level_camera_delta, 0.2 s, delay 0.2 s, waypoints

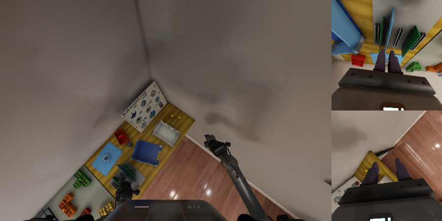R 311 847 100, 9 93 36, 26 33 -91, 48. L -291 920 -156, -33 91 25, -62 -1 -79, 13. Base. Head 0 69. Camera 1846, 0 93 36, 100 0 0

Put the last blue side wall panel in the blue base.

R500500500500498500500 L498505502500500500500 B500500500 E498500
